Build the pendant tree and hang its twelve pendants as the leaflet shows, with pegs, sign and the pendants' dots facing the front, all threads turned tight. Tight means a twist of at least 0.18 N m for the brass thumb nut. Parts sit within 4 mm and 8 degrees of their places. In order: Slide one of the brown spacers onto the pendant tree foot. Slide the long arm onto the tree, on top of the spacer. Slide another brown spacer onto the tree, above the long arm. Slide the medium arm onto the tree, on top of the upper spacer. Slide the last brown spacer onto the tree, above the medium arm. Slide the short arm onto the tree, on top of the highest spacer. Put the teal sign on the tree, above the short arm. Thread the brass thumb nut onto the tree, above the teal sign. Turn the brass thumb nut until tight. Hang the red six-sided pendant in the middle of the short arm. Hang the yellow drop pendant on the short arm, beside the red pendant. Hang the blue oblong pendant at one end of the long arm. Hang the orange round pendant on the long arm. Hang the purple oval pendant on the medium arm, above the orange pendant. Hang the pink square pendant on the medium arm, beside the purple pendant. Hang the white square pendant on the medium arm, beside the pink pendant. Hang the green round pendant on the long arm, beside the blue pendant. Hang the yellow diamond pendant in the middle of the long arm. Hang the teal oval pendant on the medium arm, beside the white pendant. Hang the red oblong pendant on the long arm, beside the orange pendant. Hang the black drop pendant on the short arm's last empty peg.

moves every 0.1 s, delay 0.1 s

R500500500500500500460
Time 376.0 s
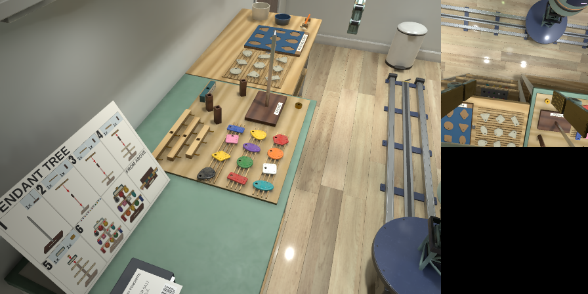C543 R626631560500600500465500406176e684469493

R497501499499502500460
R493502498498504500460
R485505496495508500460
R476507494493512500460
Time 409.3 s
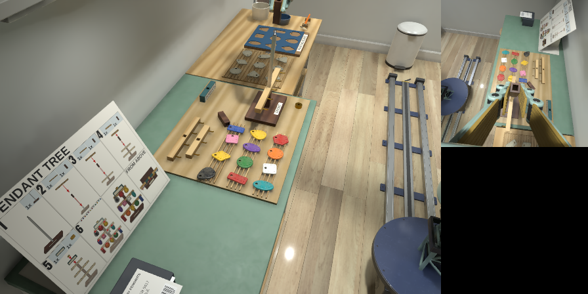C543 R547598519482587453406500535021e653484495

R500502501
R500504501
R499507501
R499510500
R499512500499500500500
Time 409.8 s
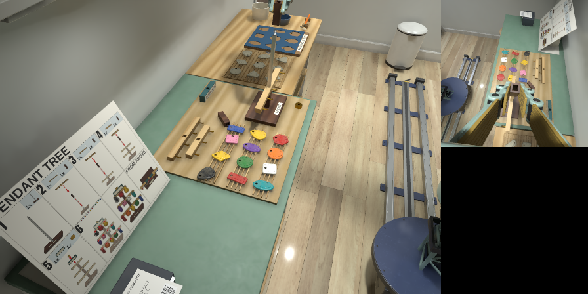C543 R547600519482586453406500535021e652484496

R500512500
R500512501
R500513500
R500512500
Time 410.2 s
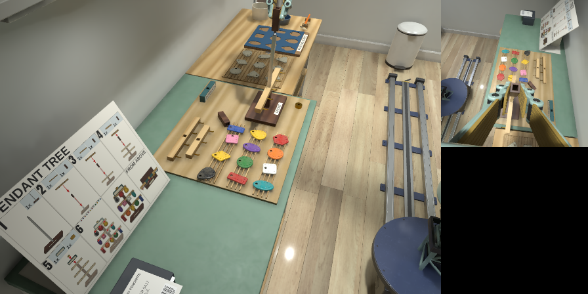C543 R547605519482586452406501535021e650486497

R500511500
R501511501
R500515500
R500524500
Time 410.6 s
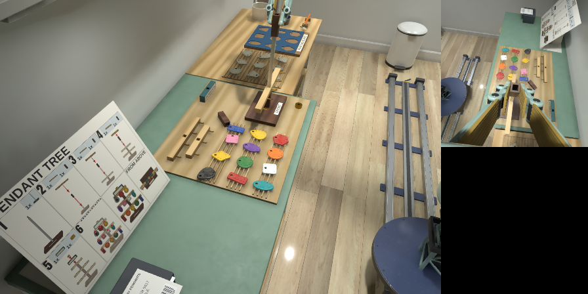C543 R547610519482586452406500535021e649487498

R500534500
R500542500
R500545500
R500546500
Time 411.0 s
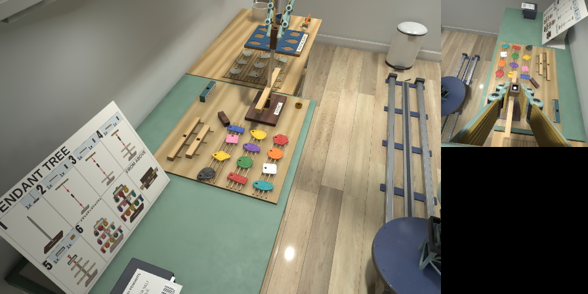C543 R547624519483586451406501535021e644492502

R500546500
R501546500
R500546500
R500541500
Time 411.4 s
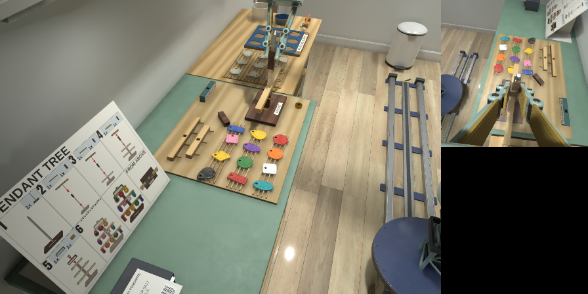C543 R547644519482586451406501535021e637500507

R500535500
R501525500
R501516501
R501509500501500500500
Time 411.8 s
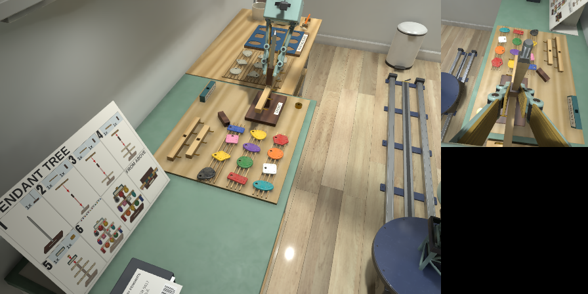C543 R547657519482586451406501535021e633505510

R500506500
hold
hold
R500500500500500500500
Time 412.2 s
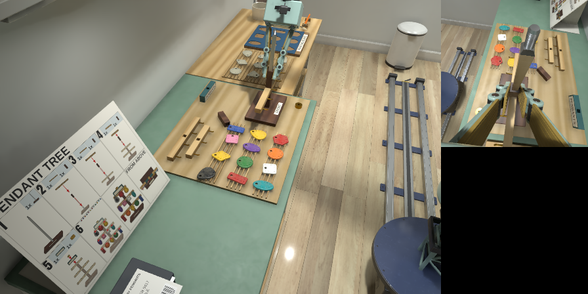C543 R547658519482586452406500535021e633505510

hold
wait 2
R500500500500500500515
hold
hold
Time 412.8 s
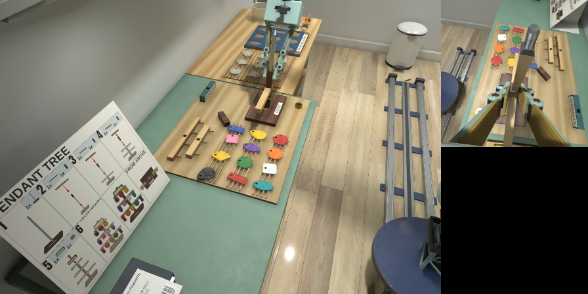C543 R547658519482586452406500535024e633505510

hold
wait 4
R501498502
R502494505501500500500
R503486512502499499500
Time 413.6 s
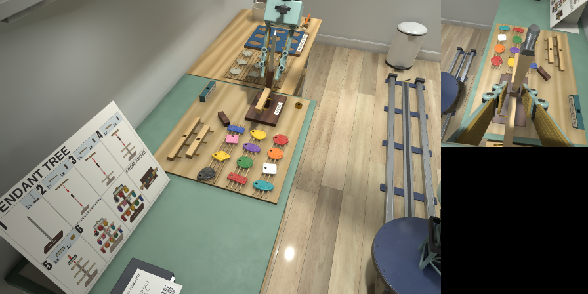C543 R547658520482586452406500535036e633504510

R502479519503498499500
R495483526506496497500
R485493529509495496500
R470509525511494495500
